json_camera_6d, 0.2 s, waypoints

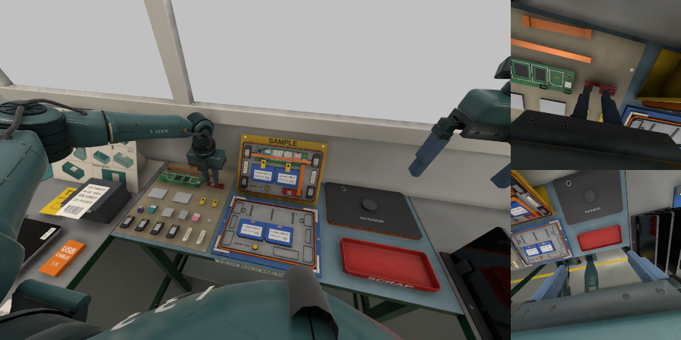R 324 5 299, 0 73 69, 98 14 -15, 110. L -152 32 656, 0 72 69, 98 14 -15, 22. Base. Head 12 43. Camera 1268, 0 -73 -69
{"right": {"position": [0.324, 0.005, 0.299], "rotation": [0.208, -0.673, 0.710, 0.978, 0.143, -0.151], "gripper": 0.110}, "left": {"position": [-0.152, 0.032, 0.656], "rotation": [0.204, -0.675, 0.709, 0.979, 0.141, -0.148], "gripper": 0.022}, "base": [0.000, 0.000, 0.000], "head": [0.209, 0.758]}

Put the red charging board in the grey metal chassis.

{"right": {"position": [0.324, 0.005, 0.299], "rotation": [0.208, -0.673, 0.710, 0.978, 0.143, -0.151], "gripper": 0.110}, "left": {"position": [-0.152, 0.032, 0.656], "rotation": [0.199, -0.674, 0.712, 0.980, 0.138, -0.143], "gripper": 0.022}, "base": [0.000, 0.000, 0.000], "head": [0.209, 0.758]}
